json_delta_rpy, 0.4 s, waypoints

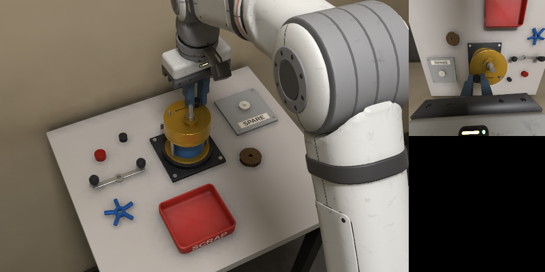R 649 -56 118, 0 0 -100, -9 100 0, 16. Camera 92 220 763, 56 -30 -77, -44 -90 3

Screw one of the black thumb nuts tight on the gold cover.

{"arm": {"position": {"x": 0.2, "y": 0.0, "z": -0.1}, "grip": 0.23}}
